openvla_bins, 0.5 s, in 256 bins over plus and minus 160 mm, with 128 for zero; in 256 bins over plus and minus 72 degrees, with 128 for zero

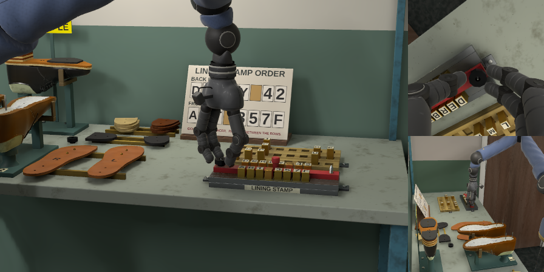R 40 43 1534, 0 97 26, -65 -19 73, 29, tips 0 -26 176, 15 25 178, -15 25 178. Base. Camera 1294, -1 -97 -25

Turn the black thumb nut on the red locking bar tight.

129 127 130 128 41 105 48 128 128 128 128 128 128 128 128 128 128 128 128
